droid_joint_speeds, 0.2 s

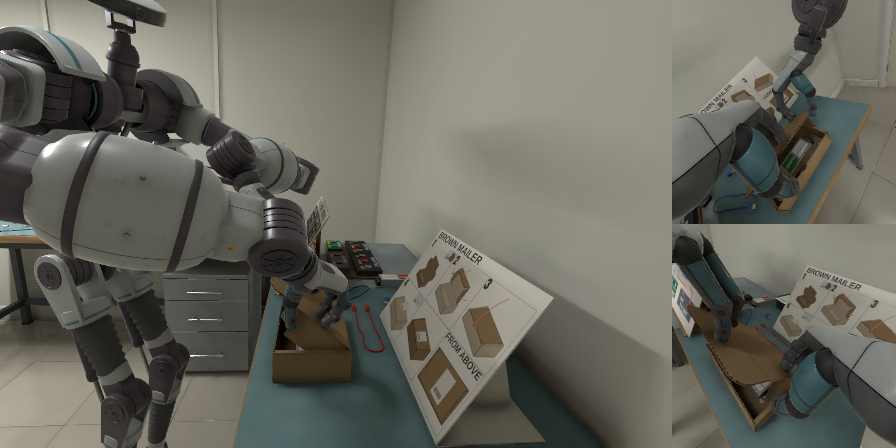R joints 86 62 -92 95 115 -43 -23, 647 -260 143, -26 25 -93, 70 71 -1, 48, tips 22 24 153, 30 92 154, 6 91 154. L joints 78 17 -82 120 32 -96 79, 527 -163 215, 0 0 -100, -97 24 0, 68, tips 21 -14 153, 30 -102 155, 6 -102 155. Torso joints 541. Base. Camera 786 -827 468, -16 96 -23, 98 18 5

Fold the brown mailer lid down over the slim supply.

[0.00, 0.00, 0.00, 0.00, 0.00, 0.00, 0.00, 0.59, 0.000, 0.000, 0.000, 0.000, 0.000, 0.000, 0.000, 0.005, -0.005, -0.01, 0.00, -0.01, 0.01, -0.01, 0.00, 0.01, 0.43, 0.000, 0.000, 0.000, 0.000, 0.000, 0.000, 0.000, 0.000, 0.000, 0.000, 0.000, 0.000, 0.00]
